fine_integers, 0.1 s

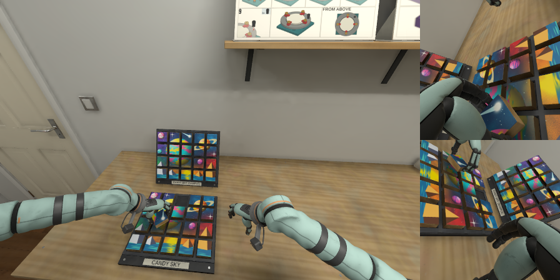R 383 -73 124, 0 0 -100, 74 67 0, 61, tips 12 2 105, 18 76 105, 3 76 105. L 410 230 75, -2 0 -100, -64 77 1, 45, tips 13 -9 105, 17 -67 105, 3 -67 106. Base. Head 4 32. Camera 96 8 664, 83 6 -56, 8 -100 0
38331,-7253,12372,-12697,-28727,24,6134,1240,238,10475,1786,7644,10545,326,7620,10531,41034,22967,7483,10617,-29408,-63,4484,1273,-925,10454,1723,-6658,10546,310,-6680,10562,0,0,0,757,5660

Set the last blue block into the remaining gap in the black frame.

38077,-9230,13140,-11812,-29096,38,6167,1243,219,10472,1782,7665,10543,325,7640,10533,44380,21261,7428,14396,-27832,6,2995,1366,-2702,10244,1691,-5606,10425,338,-5948,10429,-1,2,0,743,5643
